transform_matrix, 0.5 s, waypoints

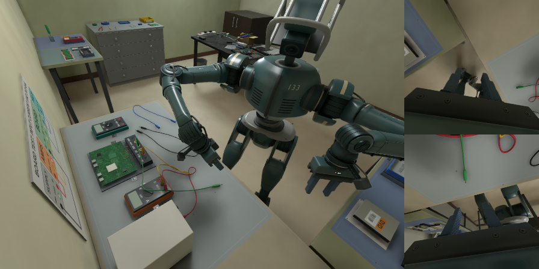R 423 -81 141, -40 35 -85, -51 -85 -11, 48. L 386 260 202, 10 4 -99, 42 -91 1, 46. Base. Camera 881 98 709, -66 -36 -66, -53 84 6
right matrix: 0.757 -0.515 -0.403 0.423 -0.393 -0.851 0.349 -0.081 -0.522 -0.105 -0.846 0.141; gripper: 0.048
left matrix: 0.901 0.422 0.098 0.386 0.421 -0.906 0.039 0.260 0.105 0.006 -0.994 0.202; gripper: 0.046
base: 0.000 0.000 0.000

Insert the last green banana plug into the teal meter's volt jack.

right matrix: 0.535 -0.661 -0.526 0.433 -0.468 -0.750 0.467 -0.062 -0.703 -0.004 -0.711 0.034; gripper: 0.046
left matrix: 0.901 0.423 0.098 0.386 0.421 -0.906 0.039 0.260 0.105 0.006 -0.994 0.202
